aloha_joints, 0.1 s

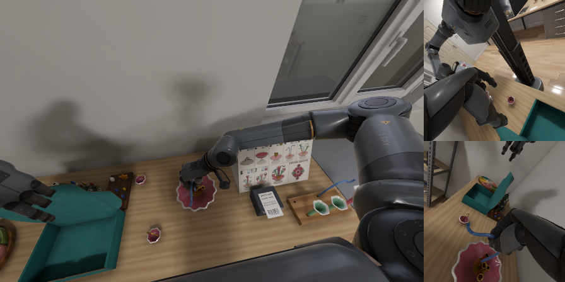R joints 73 61 -94 114 -84 25 158, 383 19 267, -1 9 -100, 17 98 8, 0, tips 17 42 122, 24 51 124, 6 49 123, -14 43 56. L joints 42 124 -50 121 151 -84 -110, 320 386 416, -1 0 -100, 46 89 0, 47, tips 17 -3 124, 27 -89 125, 6 -44 75, -13 -40 66. Torso joints 823. Base. Head -10 48. Camera 127 -14 796, 66 -12 -74, -18 -98 0
[0.733, 2.166, -0.870, 2.120, 2.627, -1.474, -1.921, 0.49, 0.017, -0.003, 0.124, 0.027, -0.089, 0.125, 0.006, -0.044, 0.075, -0.013, -0.040, 0.066, 1.272, 1.056, -1.639, 1.991, -1.471, 0.429, 2.749, 0.00, 0.017, 0.042, 0.122, 0.024, 0.051, 0.124, 0.006, 0.049, 0.123, -0.014, 0.043, 0.056, 0.823, 0.000, 0.000, 0.000, -0.176, 0.838]

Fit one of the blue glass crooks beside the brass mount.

[0.733, 2.167, -0.870, 2.121, 2.627, -1.474, -1.921, 0.49, 0.017, -0.003, 0.124, 0.027, -0.090, 0.125, 0.006, -0.044, 0.075, -0.013, -0.040, 0.066, 1.261, 1.046, -1.646, 1.980, -1.481, 0.420, 2.747, 0.00, 0.019, 0.055, 0.117, 0.023, 0.044, 0.121, 0.006, 0.043, 0.120, -0.013, 0.042, 0.056, 0.823, 0.000, 0.000, 0.000, -0.176, 0.838]
